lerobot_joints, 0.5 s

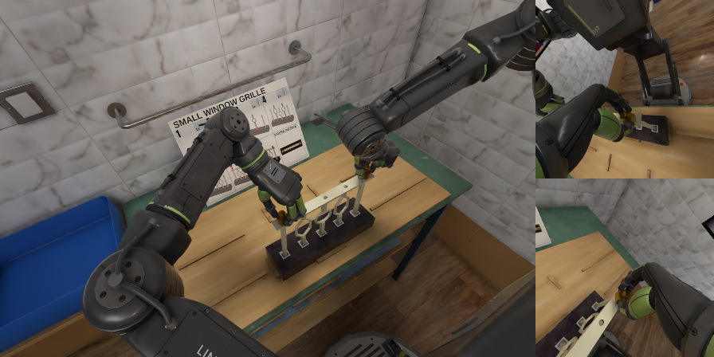R joints 121 16 -116 108 99 -100 156, 428 -119 236, 1 0 -100, 28 -96 1, 17, tips 15 31 124, 23 62 125, 6 64 125, -10 43 56, -22 42 51. L joints 96 32 -90 82 132 -98 -94, 426 117 239, -1 0 -100, 85 53 -1, 17, tips 16 -31 124, 24 -62 125, 6 -63 125, -10 -43 56, -22 -42 51. Torso joints 449. Base. Camera 132 265 731, 61 -27 -74, -49 -87 -10
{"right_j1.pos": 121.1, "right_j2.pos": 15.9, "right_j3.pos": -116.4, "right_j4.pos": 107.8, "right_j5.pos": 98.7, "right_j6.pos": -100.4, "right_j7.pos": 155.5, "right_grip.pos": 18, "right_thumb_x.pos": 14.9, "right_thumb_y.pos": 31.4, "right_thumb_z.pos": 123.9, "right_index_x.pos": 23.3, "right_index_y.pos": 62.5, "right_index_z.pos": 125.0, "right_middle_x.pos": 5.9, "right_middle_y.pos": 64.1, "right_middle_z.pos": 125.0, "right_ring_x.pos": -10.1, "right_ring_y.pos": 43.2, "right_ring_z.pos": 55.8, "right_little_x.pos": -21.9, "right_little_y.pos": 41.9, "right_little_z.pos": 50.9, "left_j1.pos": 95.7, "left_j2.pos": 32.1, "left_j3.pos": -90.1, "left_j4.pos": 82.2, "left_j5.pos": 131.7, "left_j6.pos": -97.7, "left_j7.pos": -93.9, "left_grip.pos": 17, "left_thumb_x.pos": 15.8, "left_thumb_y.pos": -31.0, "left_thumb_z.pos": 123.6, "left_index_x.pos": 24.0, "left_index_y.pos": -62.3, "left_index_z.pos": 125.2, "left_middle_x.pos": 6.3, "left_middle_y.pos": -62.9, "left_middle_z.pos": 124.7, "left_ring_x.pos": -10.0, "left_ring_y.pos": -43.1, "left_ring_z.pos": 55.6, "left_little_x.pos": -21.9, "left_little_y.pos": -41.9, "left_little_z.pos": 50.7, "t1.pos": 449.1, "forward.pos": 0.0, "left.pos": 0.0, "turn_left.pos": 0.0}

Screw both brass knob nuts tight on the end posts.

{"right_j1.pos": 121.4, "right_j2.pos": 14.3, "right_j3.pos": -117.8, "right_j4.pos": 105.1, "right_j5.pos": 102.5, "right_j6.pos": -100.6, "right_j7.pos": 159.1, "right_grip.pos": 27, "right_thumb_x.pos": 14.7, "right_thumb_y.pos": 26.3, "right_thumb_z.pos": 124.0, "right_index_x.pos": 22.8, "right_index_y.pos": 66.8, "right_index_z.pos": 125.0, "right_middle_x.pos": 6.3, "right_middle_y.pos": 68.5, "right_middle_z.pos": 125.0, "right_ring_x.pos": -10.2, "right_ring_y.pos": 43.5, "right_ring_z.pos": 55.6, "right_little_x.pos": -21.5, "right_little_y.pos": 41.9, "right_little_z.pos": 50.9, "left_j1.pos": 95.8, "left_j2.pos": 29.9, "left_j3.pos": -90.0, "left_j4.pos": 80.4, "left_j5.pos": 131.0, "left_j6.pos": -101.6, "left_j7.pos": -98.7, "left_grip.pos": 27, "left_thumb_x.pos": 16.1, "left_thumb_y.pos": -26.0, "left_thumb_z.pos": 123.9, "left_index_x.pos": 24.1, "left_index_y.pos": -67.3, "left_index_z.pos": 125.6, "left_middle_x.pos": 6.2, "left_middle_y.pos": -67.6, "left_middle_z.pos": 125.2, "left_ring_x.pos": -10.1, "left_ring_y.pos": -43.3, "left_ring_z.pos": 55.4, "left_little_x.pos": -21.5, "left_little_y.pos": -41.9, "left_little_z.pos": 50.7, "t1.pos": 449.7, "forward.pos": 0.0, "left.pos": 0.0, "turn_left.pos": 0.0}
